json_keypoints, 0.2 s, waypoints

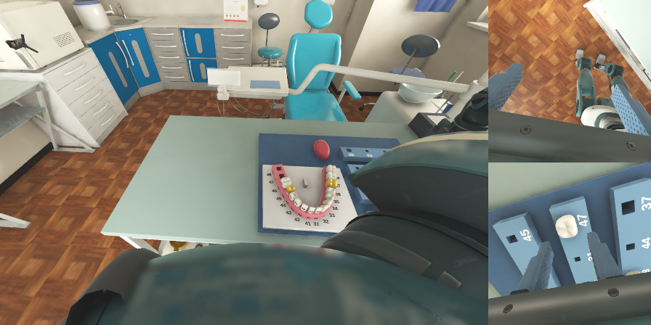R 140 -781 103, 0 1 -100, -80 59 1, 43. L 361 320 471, 0 0 -100, 0 -100 0, 110. Base. Head -30 48. Camera 97 -40 539, 58 -33 -74, -50 -87 0
{"right": {"points": [140.6, -781.9, 223.3, 165.7, -799.7, 103.0, 114.7, -762.2, 103.5]}, "left": {"points": [360.7, 320.6, 590.8, 360.8, 255.5, 470.8, 360.7, 385.5, 470.7]}, "base": [0.0, 0.0, 0.000], "head": [-0.525, 0.839]}

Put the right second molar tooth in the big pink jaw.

{"right": {"points": [138.7, -786.8, 210.9, 164.0, -804.4, 90.6, 111.5, -769.0, 91.1]}, "left": {"points": [360.8, 320.9, 590.6, 360.9, 255.8, 470.6, 360.8, 385.8, 470.5]}, "base": [0.1, 0.2, 0.000], "head": [-0.522, 0.838]}
